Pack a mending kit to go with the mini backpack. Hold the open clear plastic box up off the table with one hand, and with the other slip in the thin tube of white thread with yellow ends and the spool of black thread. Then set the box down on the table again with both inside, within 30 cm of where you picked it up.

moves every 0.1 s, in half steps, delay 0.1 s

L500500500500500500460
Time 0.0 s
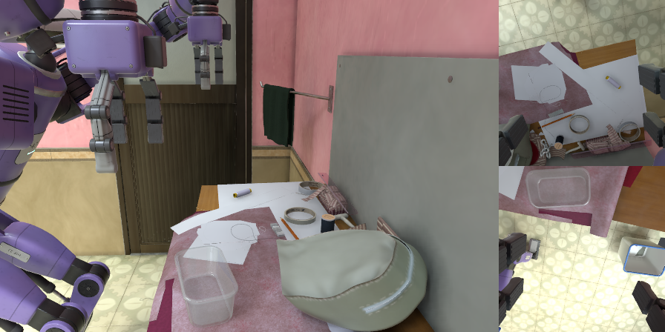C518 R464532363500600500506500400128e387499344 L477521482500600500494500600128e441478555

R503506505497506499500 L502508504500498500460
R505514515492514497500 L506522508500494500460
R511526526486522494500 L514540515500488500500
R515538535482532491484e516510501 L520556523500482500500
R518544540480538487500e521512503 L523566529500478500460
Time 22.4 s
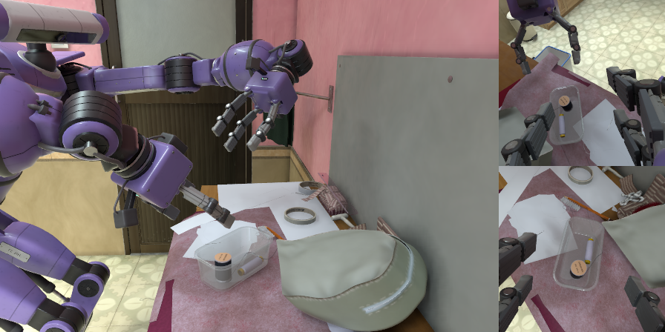C518 R485565392547571553575500434112e374517338 L499543433449564443425500566072e457515507

Re498540496
Re498542496
Re499546498
Re502558499
Re504578500
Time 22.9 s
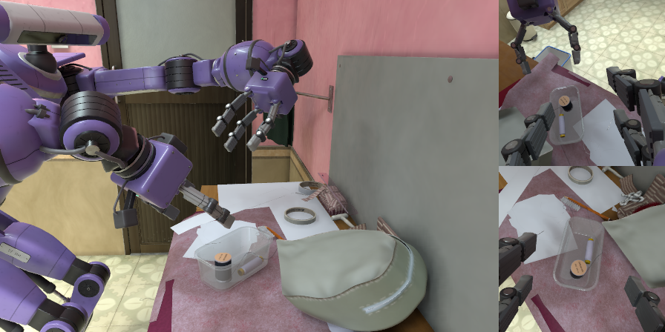C518 R485565392547571553575500434112e374524338 L499543433449564443425500566072e457516507

Re511608504 Le498500501
Re514636506
R504504504502500499500e524618513
Re518578514
Re516562514
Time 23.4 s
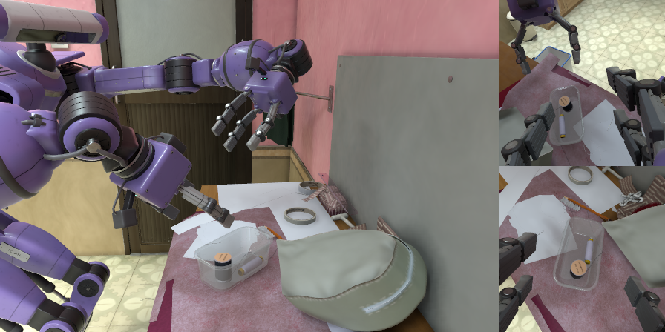C518 R485565392547570553575500434112e377544339 L499543433449564443425500566072e457516507

R499498503500500500460e520560517
R504502504501504506460e524536513 L498498510
R512504512502512513460 L495496527e509498549
R521502525503520521500 L491492554
R528502535504528531460 L484488575
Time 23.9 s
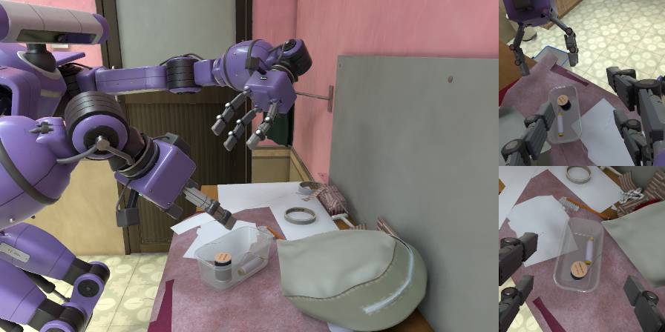C518 R486566393546572552572504431106e382554342 L499542436449564443425500566072e458515513

R534504537504536536460 L482488589
R536506538504540536460 L482486594
R534504537504538531460 L481486592
R532502533503538528467e560448517 L482486585
R531502531503538528500e565484524 L482488580
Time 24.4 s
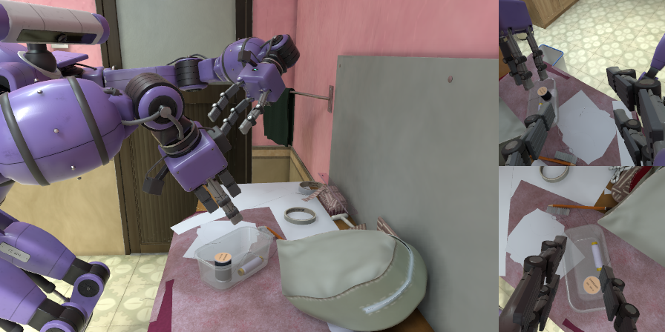C518 R495567403536583541541526412040e398534342 L494539459450565442425500566072e457517542

R532504533503538528500 L484488581
R534506537501542529500 L485490579
R536508540498544528500 L487490564e480494550
R537508540497546526500 L491494545
R537514540497546526500 L495496521
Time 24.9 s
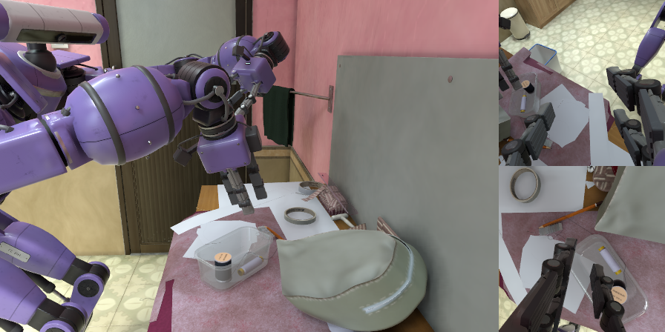C518 R504569413526592530496532405026e419535352 L490536480450564442425500566072e452516560

R537518540495548525500
R536524540494548523500
R536530540493548521500
R535540539490548521500 L500500500
R536546538488550517500
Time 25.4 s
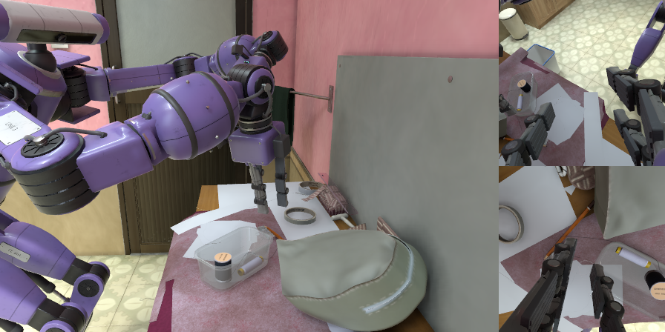C518 R515575424513598516447520418026e440541370 L489535483449564443425500566072e451516562

R536552538487548515500
R532554538489544514500
R526544530491536509500
R518530518494524505500
R508516507496512502500
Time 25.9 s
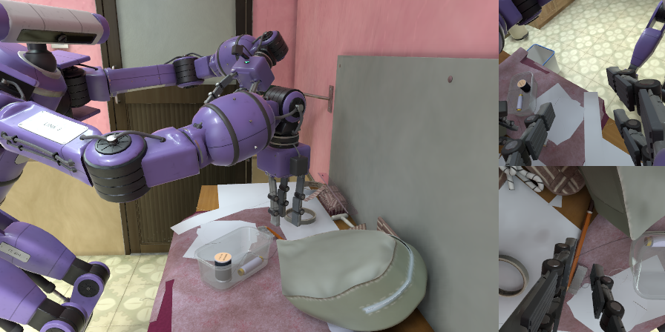C518 R524588434501600502416502446026e453545390 L489535483449564443425500566072e451516562

hold
hold
hold
R507514488
R514528475
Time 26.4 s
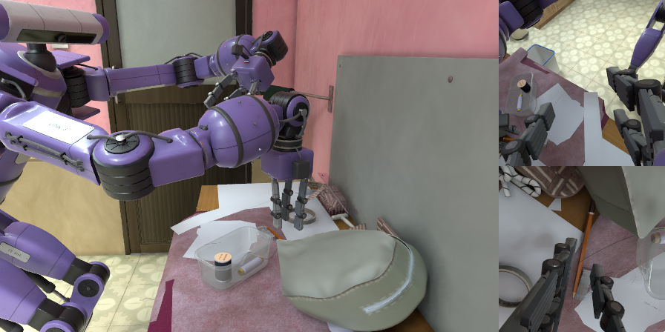C518 R525590435500600500413500451026e454545392 L489535483449564443425500566072e451516562

R515538472500498500500
R514540478500498500474
R508538489
R503530496
R502516499
